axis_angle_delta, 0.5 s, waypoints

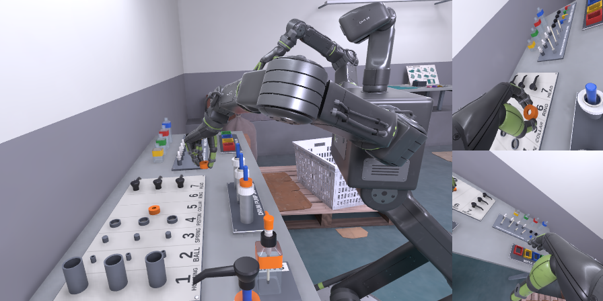R 328 -345 334, 0 0 -100, 100 0 0, 96, tips 15 -12 123, 21 106 124, 4 106 125, -13 107 122, -28 104 102. L 503 97 124, 0 0 -100, -88 48 0, 27, tips 15 -26 124, 24 -68 125, 7 -68 125, -10 -41 58, -21 -40 53. Base. Camera 281 833 413, 20 -93 -31, -98 -19 -4

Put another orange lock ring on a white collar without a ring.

right position: -0.1 0.0 0.0; rotation: -0.65 -0.76 -0.10 0.1
left position: -10.1 0.8 6.2; rotation: 0.21 0.97 -0.13 0.5; gripper: 1.2; thumb: 0.0 -1.1 -0.2; index: -0.1 0.5 -0.1; middle: 0.0 0.6 -0.2; ring: -0.1 -0.3 -0.2; little: 0.0 -0.2 -0.2
base: 0.0 0.0 0.0
